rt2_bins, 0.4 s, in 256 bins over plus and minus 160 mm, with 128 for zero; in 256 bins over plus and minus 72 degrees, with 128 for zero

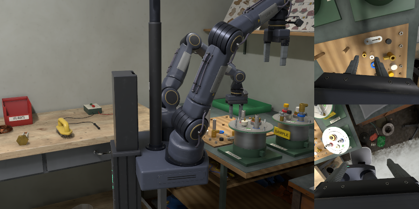R 413 -161 495, 0 0 -100, 0 -100 0, 110. L 482 311 133, -1 0 -100, -100 3 1, 41. Base. Camera -293 -1360 655, 19 95 -25, 98 -20 -1

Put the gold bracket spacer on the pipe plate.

0 128 128 128 128 128 128 0 133 147 79 128 128 128 159 128 128 128
